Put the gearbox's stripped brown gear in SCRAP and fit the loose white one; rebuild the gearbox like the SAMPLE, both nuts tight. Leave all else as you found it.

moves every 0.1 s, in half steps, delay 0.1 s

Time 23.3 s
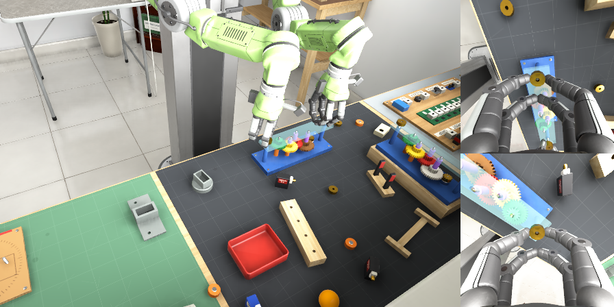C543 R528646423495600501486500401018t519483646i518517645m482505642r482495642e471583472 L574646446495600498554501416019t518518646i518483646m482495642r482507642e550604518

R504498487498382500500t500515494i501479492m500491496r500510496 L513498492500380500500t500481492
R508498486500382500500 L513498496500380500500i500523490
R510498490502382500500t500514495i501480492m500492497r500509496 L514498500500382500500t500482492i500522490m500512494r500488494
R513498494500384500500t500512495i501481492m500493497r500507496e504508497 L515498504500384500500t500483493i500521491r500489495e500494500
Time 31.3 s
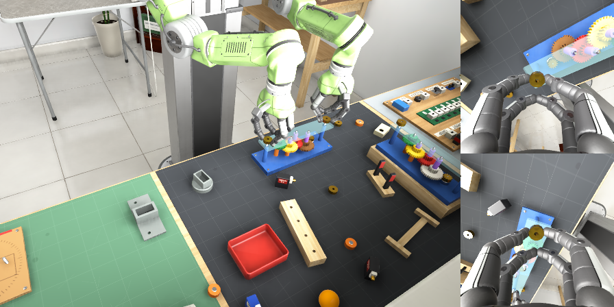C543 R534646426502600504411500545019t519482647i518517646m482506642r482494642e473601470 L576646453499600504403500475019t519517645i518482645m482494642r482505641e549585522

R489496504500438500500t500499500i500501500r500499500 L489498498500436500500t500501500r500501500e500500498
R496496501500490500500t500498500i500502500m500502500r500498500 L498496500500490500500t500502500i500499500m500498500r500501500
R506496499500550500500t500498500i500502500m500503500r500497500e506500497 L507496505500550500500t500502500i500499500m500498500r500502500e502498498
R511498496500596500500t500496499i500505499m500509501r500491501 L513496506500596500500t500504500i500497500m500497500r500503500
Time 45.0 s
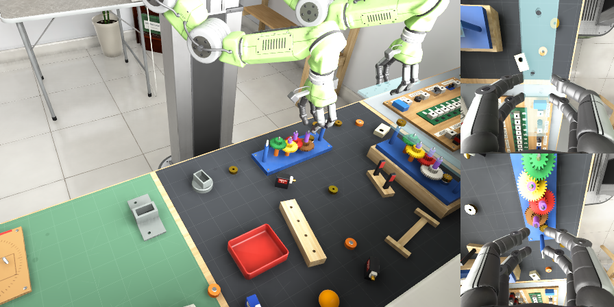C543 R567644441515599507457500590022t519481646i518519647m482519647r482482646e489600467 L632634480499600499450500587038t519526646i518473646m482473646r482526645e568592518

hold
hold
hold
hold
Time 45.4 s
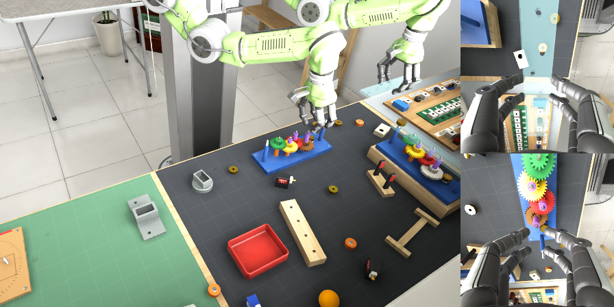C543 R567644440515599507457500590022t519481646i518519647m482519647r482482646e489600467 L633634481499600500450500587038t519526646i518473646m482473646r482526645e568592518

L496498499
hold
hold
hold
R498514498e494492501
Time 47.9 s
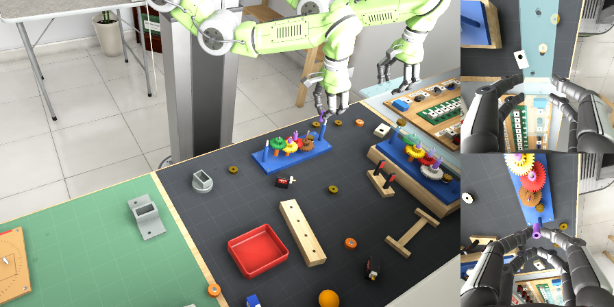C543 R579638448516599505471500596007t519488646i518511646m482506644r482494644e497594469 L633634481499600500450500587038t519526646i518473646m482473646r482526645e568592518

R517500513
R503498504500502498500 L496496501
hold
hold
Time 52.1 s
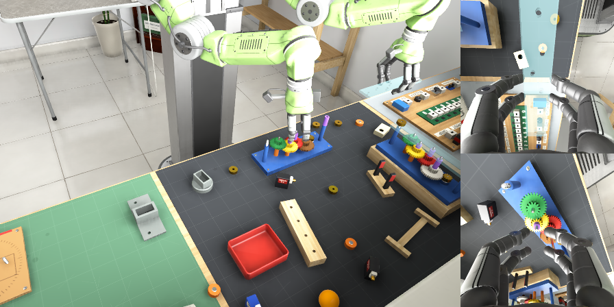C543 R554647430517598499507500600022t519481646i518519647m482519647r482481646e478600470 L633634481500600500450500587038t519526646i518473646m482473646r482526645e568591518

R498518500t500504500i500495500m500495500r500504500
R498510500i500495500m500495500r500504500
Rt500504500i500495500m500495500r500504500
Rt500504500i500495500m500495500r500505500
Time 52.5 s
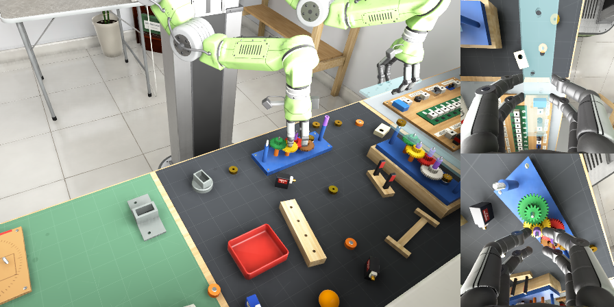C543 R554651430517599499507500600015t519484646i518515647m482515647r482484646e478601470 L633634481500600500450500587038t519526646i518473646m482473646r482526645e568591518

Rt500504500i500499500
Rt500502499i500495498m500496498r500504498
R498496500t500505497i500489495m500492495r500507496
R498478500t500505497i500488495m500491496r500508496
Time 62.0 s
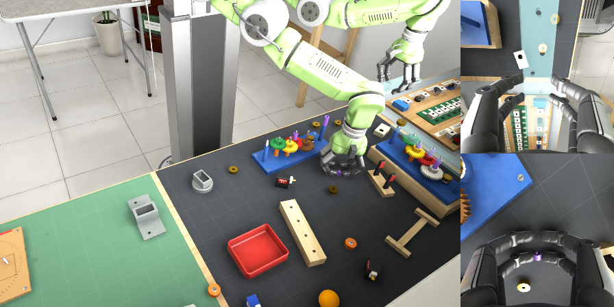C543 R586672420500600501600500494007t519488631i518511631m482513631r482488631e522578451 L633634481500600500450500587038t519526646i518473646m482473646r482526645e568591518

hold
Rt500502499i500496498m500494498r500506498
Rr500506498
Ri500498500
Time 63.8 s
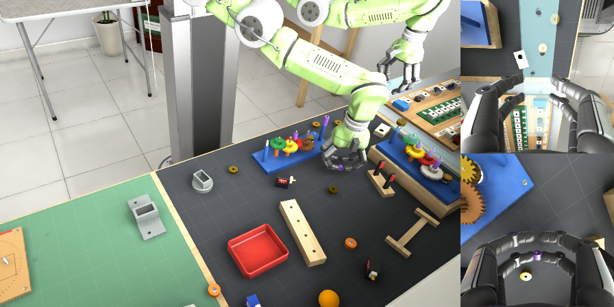C543 R586665420500600501600500494004t519490630i518510630m482513631r482488632e519579452 L633634481499600500450500587038t519526646i518473646m482473646r482526645e568591518

Rm500496499r500504498
R498498500m500496499
R496492501502500500500r500505498
R494472501504502499500m500495498
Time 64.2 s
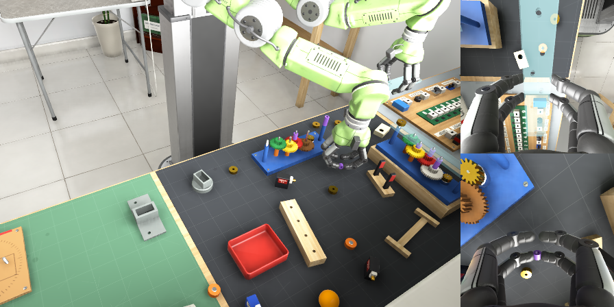C543 R586664421500600502600500494005t519490631i518510630m482512632r482487632e519579452 L633634481499600500450500587038t519526646i518473646m482473646r482526645e568591518

R488454502508508499500r500505497e485500496
R474452502520518497500r500505497e476506488
R462462505532526496500m500495497r500506497
R458474503537532494500
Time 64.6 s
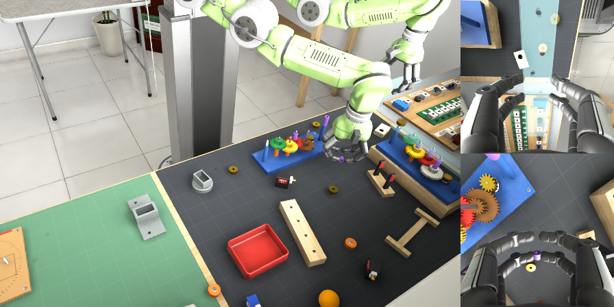C543 R584657421502600509599499488004t519490631i518510630m482512632r482488631e515580451 L633634481499600500450500587038t519526646i518473646m482473646r482526645e568591518

R456480502541534491500m500494497r500506497
R454480502540534487500m500494497
R452480502538534485500r500507497
R452482504538532483500r500507496
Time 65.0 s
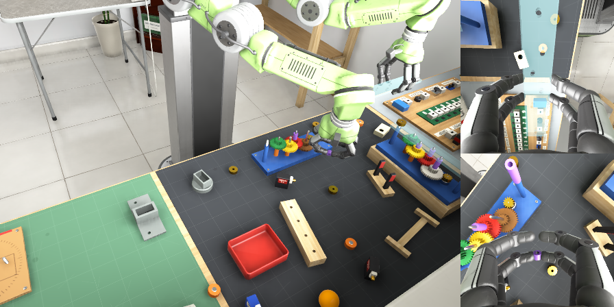C543 R575652422514593534593499464004t519490631i518510630m482512631r482488631e505582447 L633634481499600500450500587038t519526646i518473646m482473646r482526645e568591518

R452484502537534481500m500494496
R451484500537534479500r500507496
R451484500534534476500m500493496
R449484501532534474500r500508496
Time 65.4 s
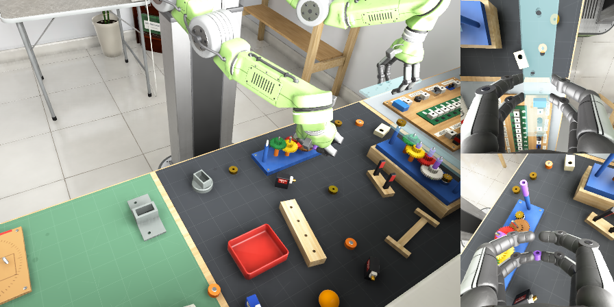C543 R566647423536578550581500442004t519490631i518510630m482512631r482488631e491586447 L633634481499600500450500587038t519526646i518473646m482473646r482526645e568591518

R449484501532534472500
R447484501529534469500
R447486501527534467500
R446488503525532467500
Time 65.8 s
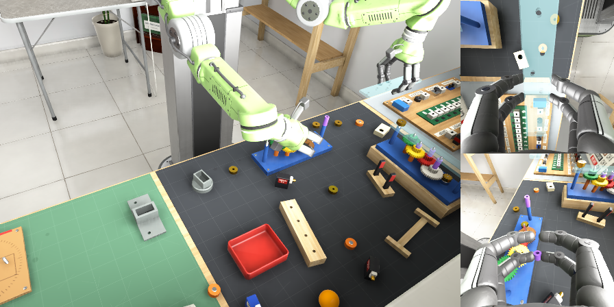C543 R556643423564556552564500423005t519490631i518510630m482512631r482488631e477592454 L632634481499600500450500587038t519526646i518473646m482473646r482526645e568591518

R445488501522534466500m500492497
R446488503520534464500r500509496
R446488503518534462500m500492496
R446488503516534461500
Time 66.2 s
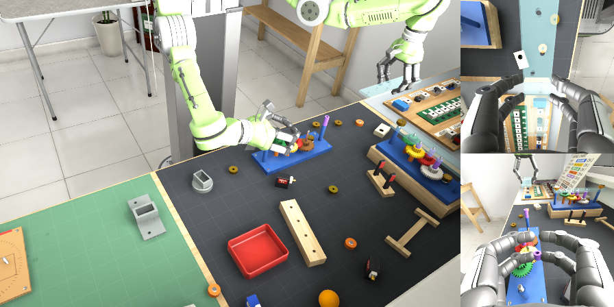C543 R544639423588527539540500408005t519490631i518510630m482512631r482489631e464597469 L632634481499600500450500587038t519526646i518473646m482473646r482526645e568591518

R448492505512532463500
R462504505507522472500r500509495
R478514504505514483500m500491496
R490512502
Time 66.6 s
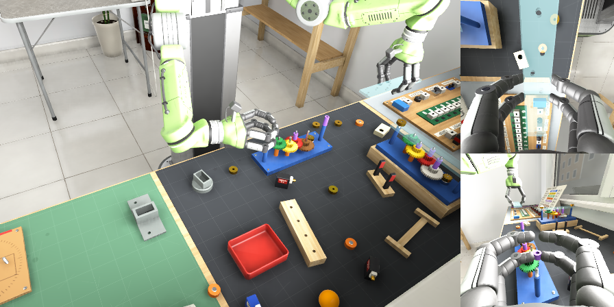C543 R536638423597505522522500403005t519490631i518510630m482512631r482489631e461599476 L632634481500600500450500587038t519526646i518473646m482473646r482526645e568591518

hold
R498498500500500498500m500491495
hold
Rm500490495r500510495
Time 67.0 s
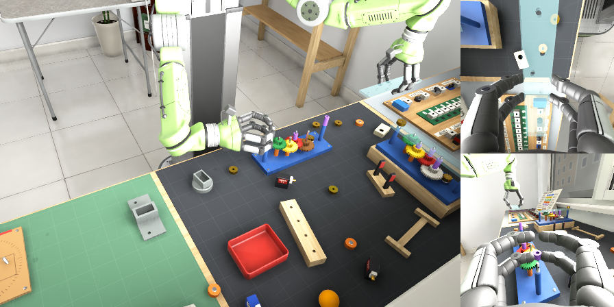C543 R535639423598501520520500402005t519490631i518510630m482512631r482489631e461600476 L632634481500600500450500587038t519526646i518473646m482473646r482526645e568591518

hold
R498500500r500510494
R498506500
R496510501m500490495
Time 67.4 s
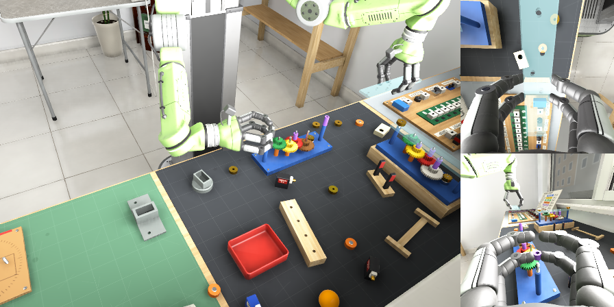C543 R535639423598501520520500402005t519490631i518510630m482512631r482489631e461600476 L632634481500600500450500587038t519526646i518473646m482473646r482526645e568591518

R496512503
R498514502
R498514500
R498514500
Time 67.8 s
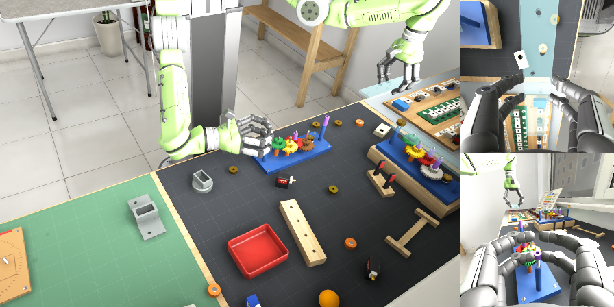C543 R535642423598501520520500402005t519490631i518510630m482512631r482489631e462601475 L632634481500600500450500587038t519526646i518473646m482473646r482526645e568591518

R498518502m500489494r500510494
R498518500t500497500i500503501m500492495r500507495
R498512500t500491500i500509500m500499495r500501495
R498506502t500491500i500509500m500501496r500498496
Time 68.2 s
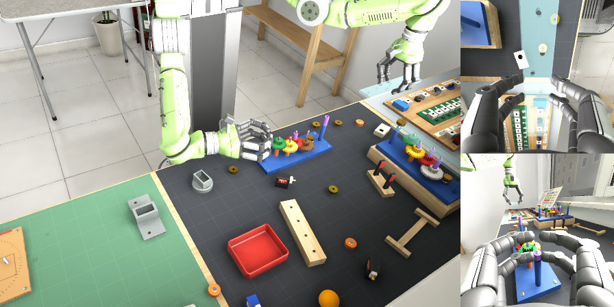C543 R534646423598500520520500402011t519486631i518513631m482512630r482488630e462602473 L632634481500600500450500587038t519526646i518473646m482473646r482526645e568591518

R498502502i500507500m500503497r500498497
Rm500504499r500497499
Rm500504500r500496501
Rm500505503r500495503
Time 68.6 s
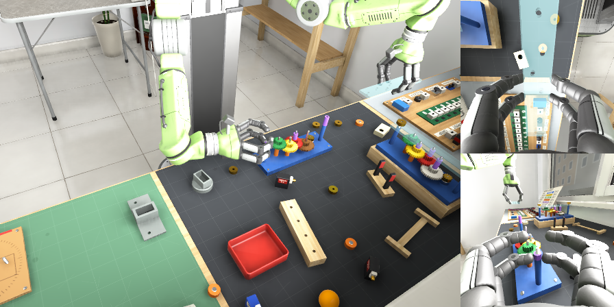C543 R534647423598501520520500402024t519480631i518520631m482516627r482485627e462602473 L632634481500600500450500587038t519526646i518473646m482473646r482526645e568591518

Rm500504503r500495503
R496498501m500503503
R479494498498498502500r500498501
R462486492497496507500
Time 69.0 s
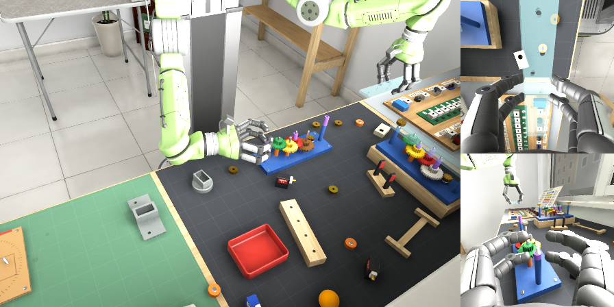C543 R533646423598502520520500402024t519480631i518520631m482519630r482480630e462602473 L632634481500600500450500587038t519526646i518473646m482473646r482526645e568591518

R466470494495488519500
R484458499493478530500
R496458501488470537500
R500464502484466539500
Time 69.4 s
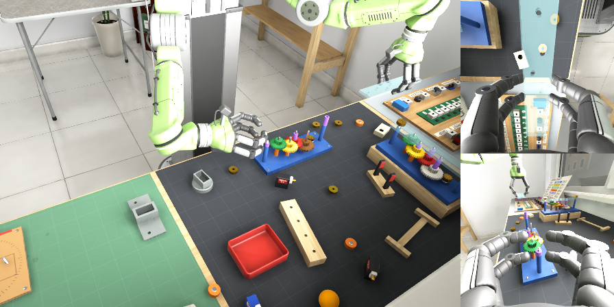C543 R528640422592522533534500406024t519480631i518520631m482520631r482480630e462597473 L632634481500600500450500587038t519526646i518473646m482473646r482526645e568591518

R505474505482462538500
R507482507482460536500
R510488508478458534500
R510494508475456533500
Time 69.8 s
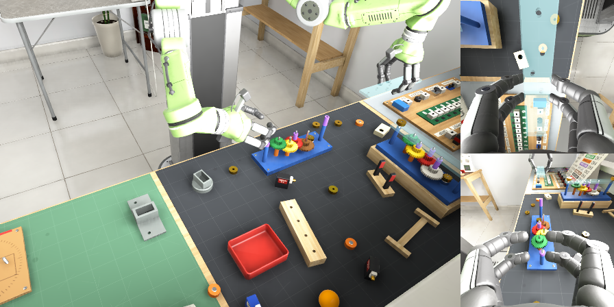C543 R529637424573547549556500417024t519480631i518520631m482520631r482480630e464593467 L632634481500600500450500587038t519526646i518473646m482473646r482526645e568591518

R508496511471456531500
R506496511469456530500
R504498511468456526500
R504498510466456524500
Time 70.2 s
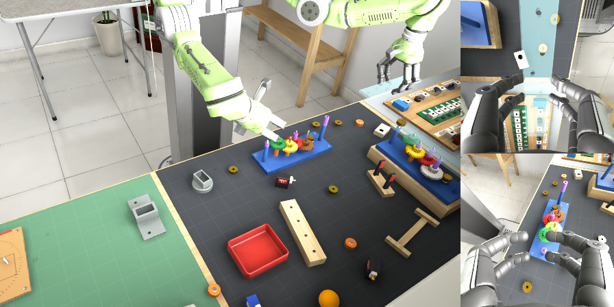C543 R530637426542573555580500440024t519480631i518520631m482520631r482480630e469588461 L632634481500600500450500587038t519526646i518473646m482473646r482526645e568591518

R504498510463456521500
R502498510462456517500e519490513
R500500510462458515500e510494521
R499500508459458511500e504504526
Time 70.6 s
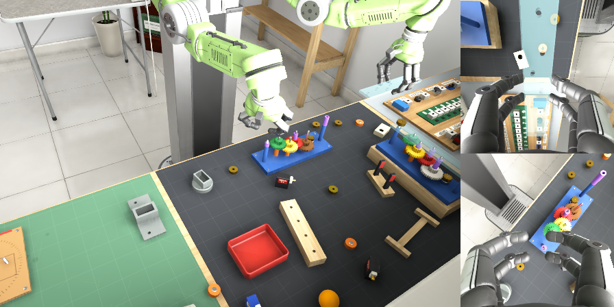C543 R530638427511592538596500473024t519480631i518520631m482520631r482480630e475586463 L633634481499600500450500587038t519526646i518473646m482473646r482526645e568591518

R499502506459456507500
R497502507462458505500
R497500505476474502500
hold
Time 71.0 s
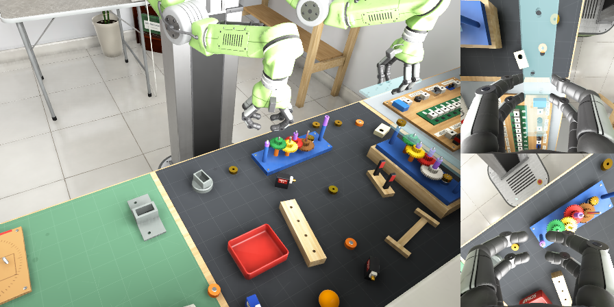C543 R530638428500599515600500500024t519480631i518520631m482520631r482480630e474589468 L633634481500600500450500587038t519526646i518473646m482473646r482526645e568591518

hold
hold
hold
hold
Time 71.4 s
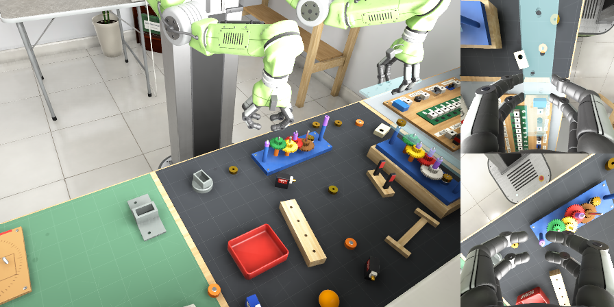C543 R530638427500599514600500501024t519480631i518520631m482520631r482480630e473590469 L633634481500600500450500587038t519526646i518473646m482473646r482526645e568591518

Rt500498502i500502502m500502502r500498502
Rt500487511i500513511m500514511r500487511
Rt500468517i500533517m500533517r500467517
Rt500457513i500541514m500542514r500459514
Rt500461504i500536505m500536505r500464505
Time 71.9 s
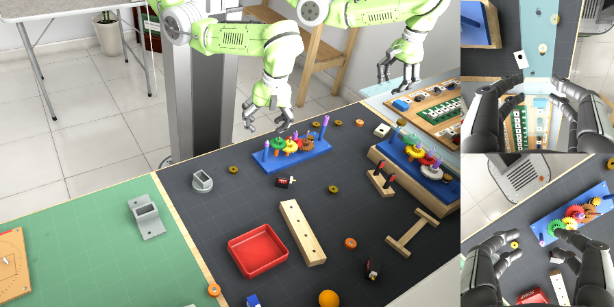C543 R530638428500599514600500501084t519449648i518550648m482550648r482450647e473590469 L633634481500600500450500587038t519526646i518473646m482473646r482526645e568591518

Ri500524499m500524499r500476499
hold
hold
hold
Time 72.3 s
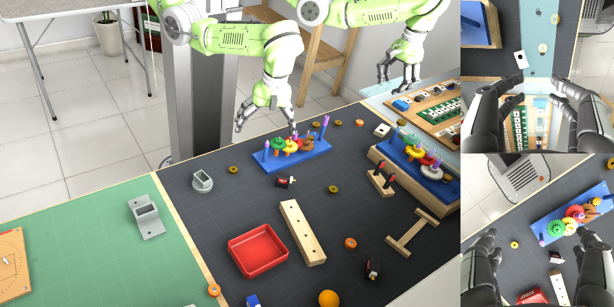C543 R530638428500599514600500501126t519427647i518573647m482573647r482427647e473590469 L633634481500600500450500587038t519526646i518473646m482473646r482526645e568591518

hold
R515498504498466498500t500510500i500495500m500495500r500506500
R532498509496430499500t500513500i500489500m500489500r500512500
R541498511494412499500t500511500i500489500m500489500r500512500e531498491
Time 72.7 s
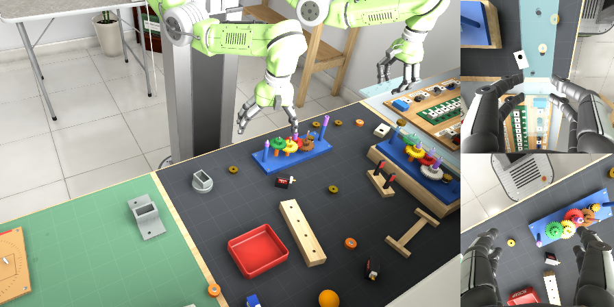C543 R532638428498599513598500518122t519432647i518570647m482570647r482430647e474590469 L632634481500600500450500587038t519526646i518473646m482473646r482526645e568591518

R541498515493408497500t500507500i500489500m500490500r500511500e528496495
R540496517495408495500t500505500i500489500m500490500r500512500
R536496520497408494500t500505500i500489500m500490500r500512500
R534496520497408494500t500505500i500489500m500490500r500512500
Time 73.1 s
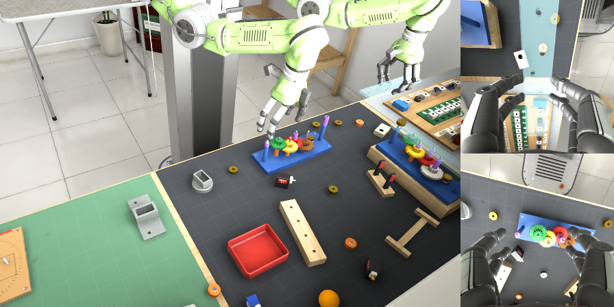C543 R541638431493600506565500576097t519443647i518556647m482557647r482446647e480590468 L633634481500600500450500587038t519526646i518473646m482473646r482526645e568591518

R532498521497408492500t500506500i500489500m500490500r500512500
R530498521499408492500t500507500i500489500m500489500r500512500
R528496522501408494500t500508500i500489500m500489500r500512500
R524496522501406494500t500509500i500489500m500489500r500512500
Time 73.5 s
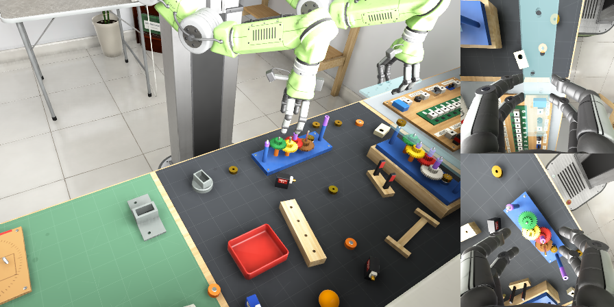C543 R549638436496600500492500600073t519452647i518541647m482542647r482462647e485595469 L633634481500600500450500587038t519526646i518473646m482473646r482526645e568591518

R522498521501406494500t500509500i500488500m500488500r500512500
R520498519503408493500t500508500i500488500m500488500r500512500
R517496517505408493500t500510500i500487500m500487500r500512500
R515496516505414495500t500512500i500489500m500487500r500505500
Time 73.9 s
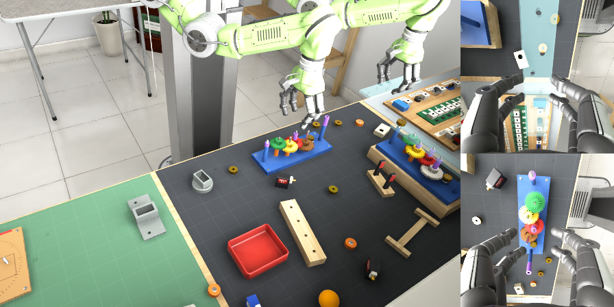C543 R554637440500600500436500577051t519462647i518529647m482530647r482474647e486597469 L633634481500600500450500587038t519526646i518473646m482473646r482526645e568591518

R510498512504426497500t500512500i500494500m500494500r500505500e510498498
R505498507502456498500t500513500i500496500m500495500e506496499
Rt500502499i500494498m500494498r500506498e502498500
Rt500505498i500489496m500488496r500510497
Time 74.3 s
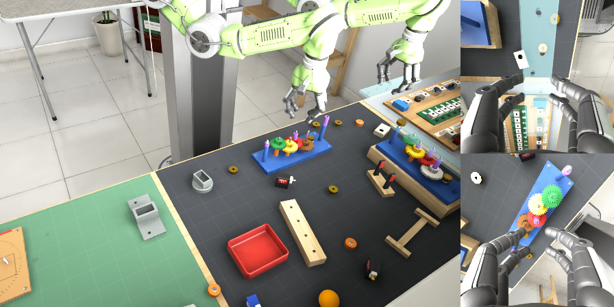C543 R556637442501600503409500542027t519477647i518520647m482521647r482480647e488597469 L633634481499600500450500587038t519526646i518473646m482473646r482526645e568591518

Rt500502500i500499500m500499500r500501500
Rt500506499i500497499m500496499r500503499
Rt500508498i500493497m500492497r500508497
Rt500499501i500503501m500503501r500496501
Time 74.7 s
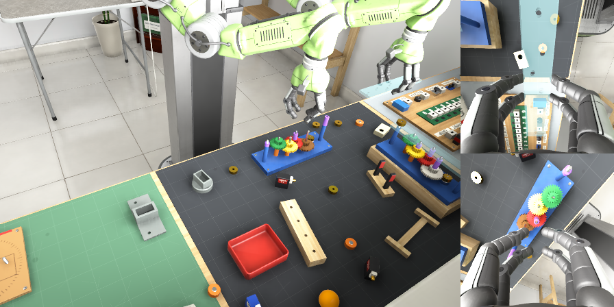C543 R556637442501600503409500542017t519481646i518514645m482514645r482486645e488597469 L633634481500600500450500587038t519526646i518473646m482473646r482526645e568591518

Rt500499501i500506502m500507502
Ri500508503
Rm500504501
hold
